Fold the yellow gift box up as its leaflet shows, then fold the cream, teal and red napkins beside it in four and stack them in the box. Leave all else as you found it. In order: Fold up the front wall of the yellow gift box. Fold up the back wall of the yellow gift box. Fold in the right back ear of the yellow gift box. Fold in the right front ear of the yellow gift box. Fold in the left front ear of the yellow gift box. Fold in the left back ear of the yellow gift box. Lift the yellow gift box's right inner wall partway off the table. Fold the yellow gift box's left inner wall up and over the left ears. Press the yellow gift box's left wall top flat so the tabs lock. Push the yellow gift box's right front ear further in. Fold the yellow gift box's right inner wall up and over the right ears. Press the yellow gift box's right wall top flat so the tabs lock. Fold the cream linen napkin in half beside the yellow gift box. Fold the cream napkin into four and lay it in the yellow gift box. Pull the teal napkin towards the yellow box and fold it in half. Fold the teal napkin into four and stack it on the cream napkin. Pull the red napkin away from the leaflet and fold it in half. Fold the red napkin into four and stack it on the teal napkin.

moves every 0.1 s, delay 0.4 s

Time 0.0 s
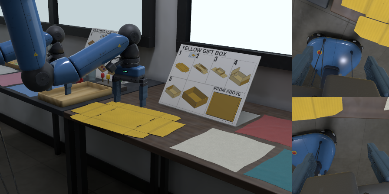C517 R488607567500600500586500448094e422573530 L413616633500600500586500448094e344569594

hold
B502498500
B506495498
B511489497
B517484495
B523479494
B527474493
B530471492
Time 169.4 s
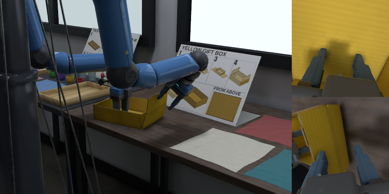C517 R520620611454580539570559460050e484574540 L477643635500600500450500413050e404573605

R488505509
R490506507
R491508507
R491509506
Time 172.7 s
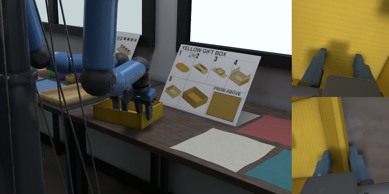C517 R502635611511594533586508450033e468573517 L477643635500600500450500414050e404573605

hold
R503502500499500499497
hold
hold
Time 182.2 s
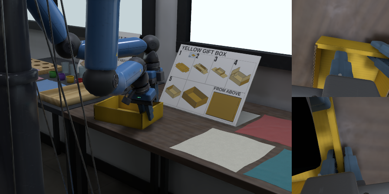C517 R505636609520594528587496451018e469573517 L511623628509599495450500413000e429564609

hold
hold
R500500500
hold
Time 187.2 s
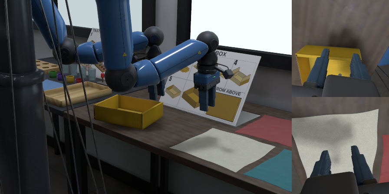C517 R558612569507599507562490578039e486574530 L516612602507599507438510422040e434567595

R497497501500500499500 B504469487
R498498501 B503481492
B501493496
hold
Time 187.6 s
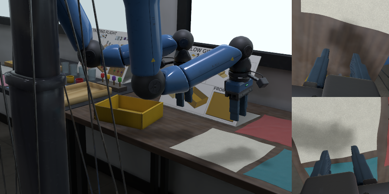C517 R581613548506600508566490574039e504574514 L540613584507599508433510426040e456567582

hold
hold
hold
hold
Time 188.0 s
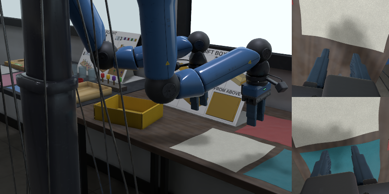C517 R589613538507599508568490572039e512574507 L550613575507599508431510428040e466567577

B500500500
hold
hold
hold
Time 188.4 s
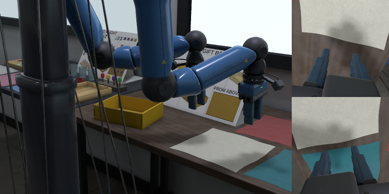C517 R587612540507599507568490572039e511574507 L548612577508599507431510428040e465567577

hold
R502518498499500501500 L503518499499500501500
R504536497497501503500 L505536498497501503500
R505542497497501503500 L505542498497501503500
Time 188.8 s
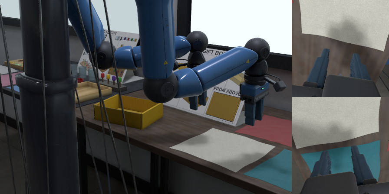C517 R588613539507599508568490572039e511574507 L549613576507599507431510428040e465567577

R505541498497500503500 L505540498497500503500
R504540497497500503500 L505540498496500503500
R503537497497501502500 L505538498496501502500
R502526498498501501500 L502526499
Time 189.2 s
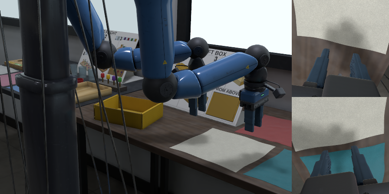C517 R588621539505600505569493572039e512574508 L549621576505600505431507428040e466566577

R500514500 L500513500500500500500
R499508500 L500508500
R499507500 L500507500
R500504500 L500504500
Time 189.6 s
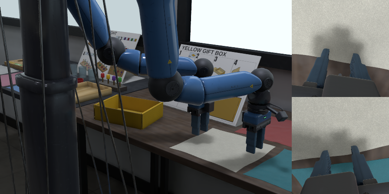C517 R590637538501600501569499572039e516574509 L551637575501600500430501428040e473563578

hold
hold
R500504500500500501494 L499504500500500500492
hold
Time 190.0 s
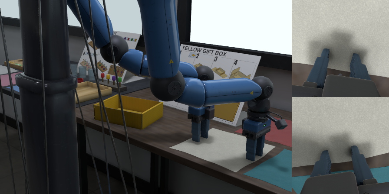C517 R591643538500600500570500571039e516574509 L552643575500600500430500429040e475561578

hold
hold
hold
L499504500500500500503
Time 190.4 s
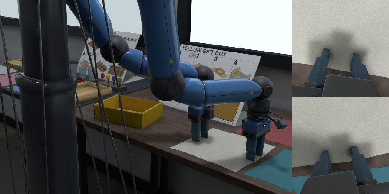C517 R591643538500600500570500571039e517574510 L552643575501600500430500429040e475561578

R500503500500500500495 L500503500500500500497
hold
L499503500500500500496
L499503500
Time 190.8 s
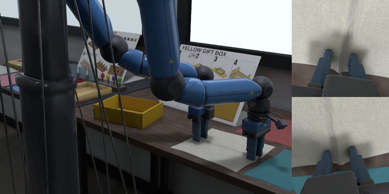C517 R591643538500600500570500572033e517574510 L552643575501600500430500429032e475561578

hold
hold
R500503500500500501495 L499503500500500500494
hold
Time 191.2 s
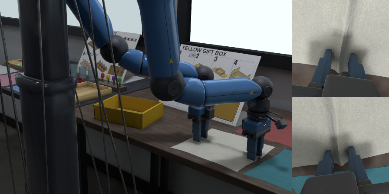C517 R591643538500600500570500571029e517574509 L552643575501600500430500429031e475562578

hold
R499503500500500500500
R499503499500500500495 L500503501500500500495
hold
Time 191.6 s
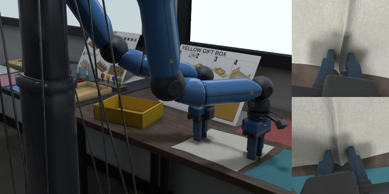C517 R591643538500600500570500572028e517574510 L552643575501600500430501429023e475562578

hold
R500503500500500501495 L499503500500500500495
hold
hold
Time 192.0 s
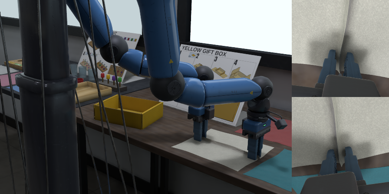C517 R591643538500600500570500572019e517574509 L552643575501600500430500429018e475562578

R500503500500500500495 L499503501500500501496
hold
hold
R499503500500500500497 L499503500500500500497
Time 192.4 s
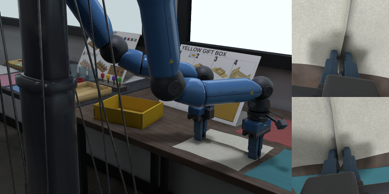C517 R591643538500600500570500572014e517574510 L552643575501600500430501429014e475562578

hold
R500503500500500501505 L499503500499500500504
R500503500500500501495 L499503500499500500495
hold
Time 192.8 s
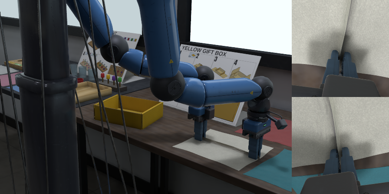C517 R591643538500600500570500571003e517574509 L552643575500600500430500429004e475561578

hold
hold
hold
hold
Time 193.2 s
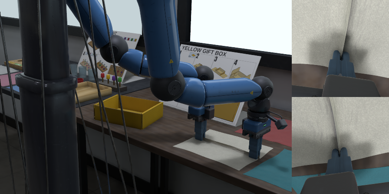C517 R591643538500600500570500571003e517574509 L552643575501600500430500429004e475562578

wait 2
R500499500500499500500 L499499500
R500493500 L499493500500499500500
R500485500 L500485500
R500479500 L500479500
R499474500501500500500 L499474500501500500500
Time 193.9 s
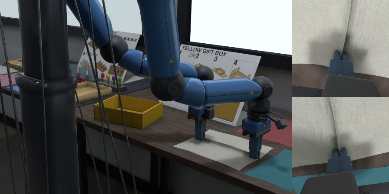C517 R591643538500600500570500571002e517574509 L552643575501600500430500429002e475562578

R499470500502500499500 L499471500502500499500
R500468499502500498500 L500469500502500498500
R500468499503500498500 L500467500503500498500
R500467500503500497500 L500467500504500498500
